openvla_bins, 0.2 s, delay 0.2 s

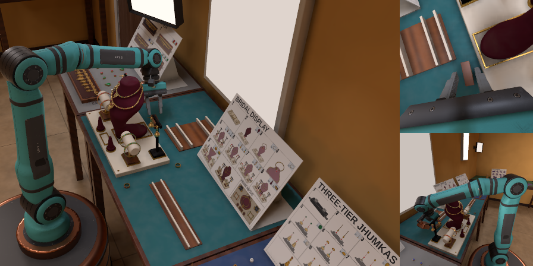R -192 -92 1855, 8 97 23, -95 14 -29, 39. Camera 1125, 6 -80 -60

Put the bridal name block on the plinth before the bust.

128 139 136 128 126 127 90
